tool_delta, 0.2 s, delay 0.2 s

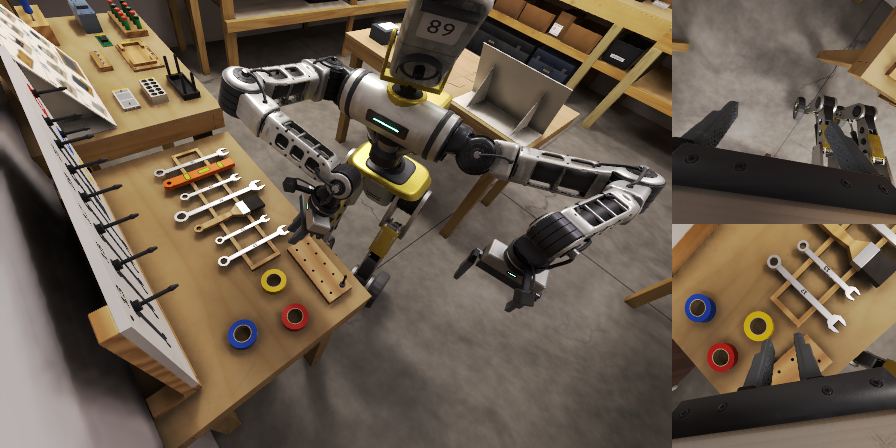R -9 616 428, -45 89 -6, -13 0 99, 26. L 413 549 280, 0 100 0, -82 0 58, 110. Base. Camera 760, 12 79 60, 99 -16 0

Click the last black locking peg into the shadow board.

R391433474495458520500 L500500500500500500500
